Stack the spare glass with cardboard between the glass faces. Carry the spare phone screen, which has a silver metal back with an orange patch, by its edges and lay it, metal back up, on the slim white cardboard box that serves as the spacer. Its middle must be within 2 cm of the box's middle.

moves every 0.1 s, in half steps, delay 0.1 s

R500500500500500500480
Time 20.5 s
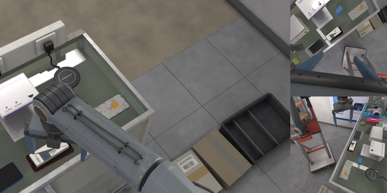C557 R473779373500600500599500489128e553700305

R508504515500504500500
R518512536500510500500
R531524563500518500500
R539530582500522500500
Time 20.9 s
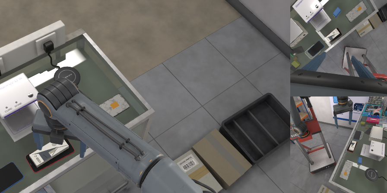C557 R476781379500600500599500485108e553700307

R545536594500526500500
R545538594500526500500
R545540594502526500500
R545542594502526500500
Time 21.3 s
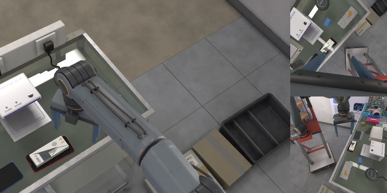C557 R486790400500600499593500464108e550704318

R542544590502526500500
R545548592502526498500
R544550590502526498500
R542554586502526500500
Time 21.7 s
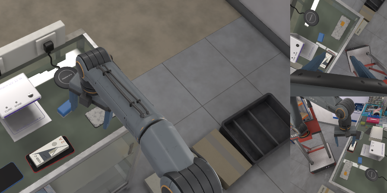C557 R495799419500600499585499447108e548709331

R540560584502526500500
R537562580502526500500
R537570576502526500500
R534578571502526500500
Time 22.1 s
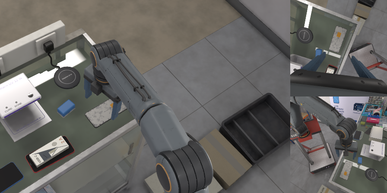C557 R502811434500600499575499434108e547714341

R529580559502524500500
R521582544502518500500
R513570527502510500500
R506556513
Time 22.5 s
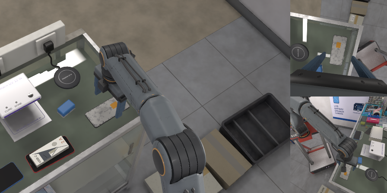C557 R508828445500600500564500423108e546723353

R503534506
hold
hold
hold
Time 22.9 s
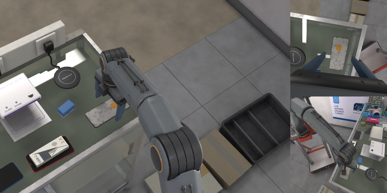C557 R508834447500600500563500423108e545725356

R500500498
R500504498
R500520500
R500534502500502500486
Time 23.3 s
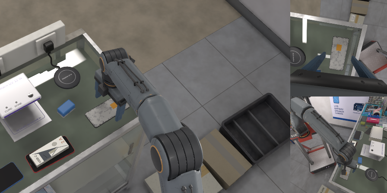C557 R508834446500600500563500423108e545725355

R500532500
R500518500
R500508500
hold
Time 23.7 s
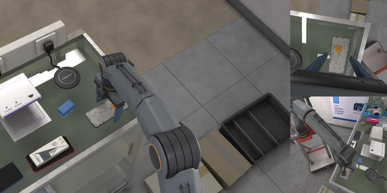C557 R508840447500600500563500422094e544727357

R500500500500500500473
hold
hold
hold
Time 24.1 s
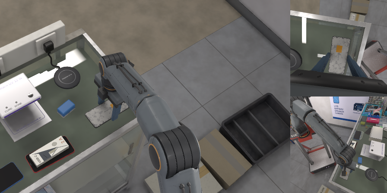C557 R508840447500600500563500422071e544727357

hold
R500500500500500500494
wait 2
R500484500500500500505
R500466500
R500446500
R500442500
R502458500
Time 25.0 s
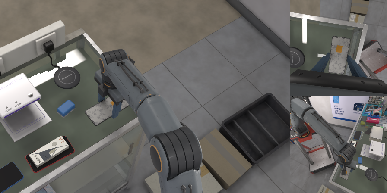C557 R508832447500600500563500422072e545724355

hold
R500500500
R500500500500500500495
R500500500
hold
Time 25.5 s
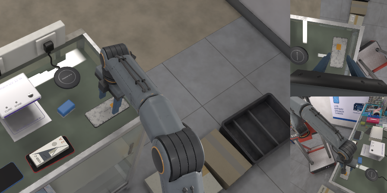C557 R508829447500600500563500422066e546724354

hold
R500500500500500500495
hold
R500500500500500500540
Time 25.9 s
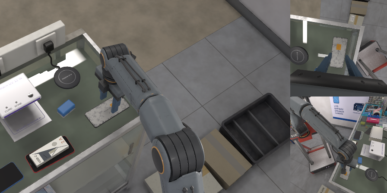C557 R508829447500600500563500422056e546724354

R500500500500500500540
R500500500500500500540
R500498500500500500540
R500498500500500500540
R500500500500500500535
hold
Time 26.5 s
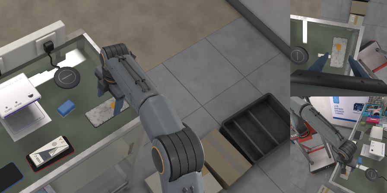C557 R508829447500600500563500422096e546724354

hold
hold
hold
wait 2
R500524500
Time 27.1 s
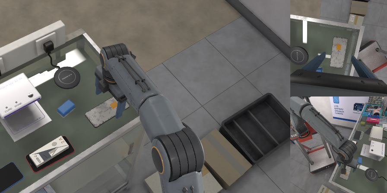C557 R508829447500600500563500422108e546724354

R498546502
R498552502500498500500
R500540500500498502486
R500526498
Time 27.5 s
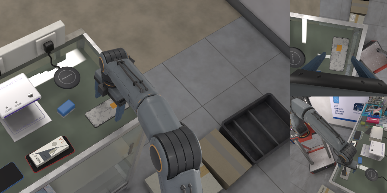C557 R508837447500600500563500423108e545727357

R500516500
R500506500
hold
hold
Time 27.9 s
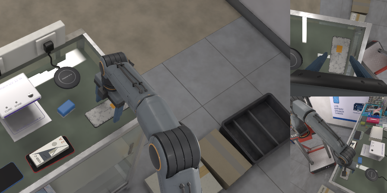C557 R508840447500600500564500423094e544727358

R500500500500500500472
hold
hold
hold
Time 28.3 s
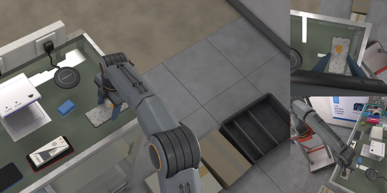C557 R508840447500600500564500423071e544727358

hold
R500500500500500500494
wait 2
R500484500500500500505
R500466500
R500446500
R500442500
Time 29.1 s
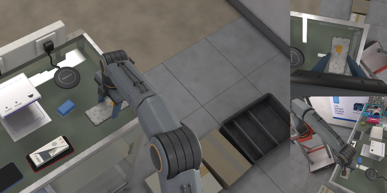C557 R508836447499600500564500423071e545726357

R500458500
hold
hold
hold
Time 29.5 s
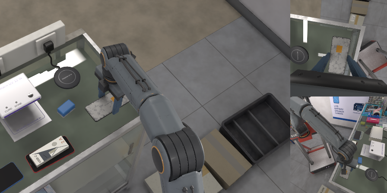C557 R508829447500600500563500423071e546724355

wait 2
R487488487
R471476471
R450468451
R439470439
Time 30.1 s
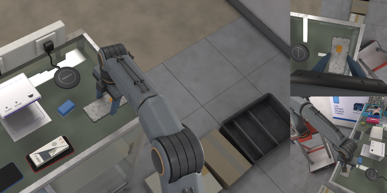C557 R504826443500600500563500423071e544721350

R430474431
R430480431
R430486429
R429488427498500500500
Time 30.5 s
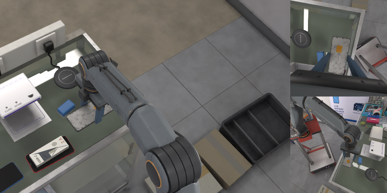C557 R489821429500600500563500423071e540717342

R428490430
R428494430
R428500430
R430506431
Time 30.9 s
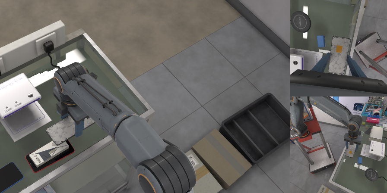C557 R474820414500600500563500423071e535715335

R436520437
R448532446
R466542466
R484544486
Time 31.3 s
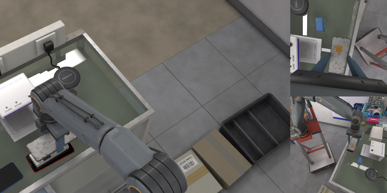C557 R463824402500600500563500423071e531715332

R495540494
R500532498
R500518500
R500512502
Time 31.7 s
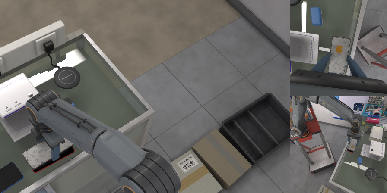C557 R461832400500600499563500423071e528717333

hold
hold
hold
R502500500500500500521
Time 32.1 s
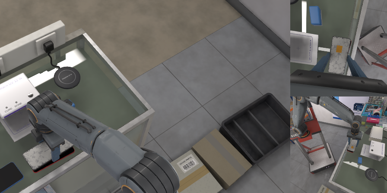C557 R461834401500600500563500423071e528718333

hold
hold
hold
R500496500500500500508
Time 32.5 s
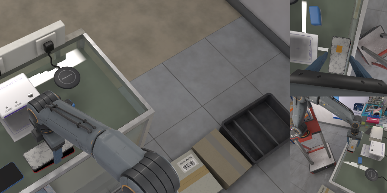C557 R461834401500600500563500423092e528718333

R500480500
R500458500500500500528
R500428500
R498408500
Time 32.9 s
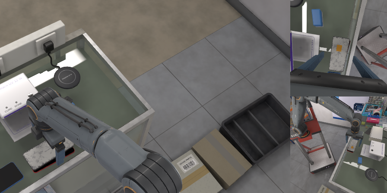C557 R461828401500600500563500423128e529717332

R500404500
R500416500
R500452500
R500482500
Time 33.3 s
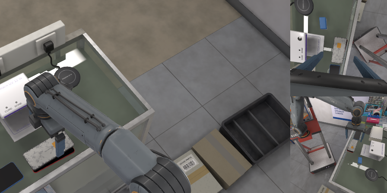C557 R461809400499600500563500423128e533713328

hold
hold
hold
hold
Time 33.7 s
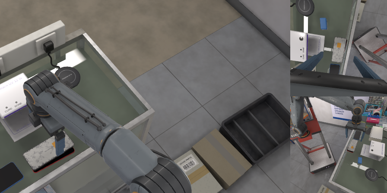C557 R461809400500600500563500423128e533713328

hold
hold
hold
hold
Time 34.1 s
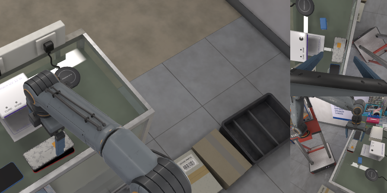C557 R461809401500600500563500423128e533713328

done
